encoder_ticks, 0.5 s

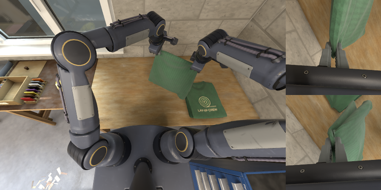R joints 6 0 11 111 -46 54 -31, 438 -312 1163, 39 -27 -88, -72 50 -48, 6. L joints -28 47 18 67 -37 56 -72, 567 -128 1164, 39 -27 -88, -72 50 -48, 7. Torso joints 589. Base. Head -2 61. Camera 38 -4 1584, 48 -2 -87, -4 -100 0
2115,2046,2179,3316,1521,2667,1699,6,1725,2581,2256,2808,1629,2685,1234,7,589,0,0,2048,2020,2741

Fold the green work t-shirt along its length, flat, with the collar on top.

2084,2010,2219,3405,1418,2753,1984,5,1769,2619,2334,2795,1645,2626,1063,6,589,0,0,2048,2019,2741
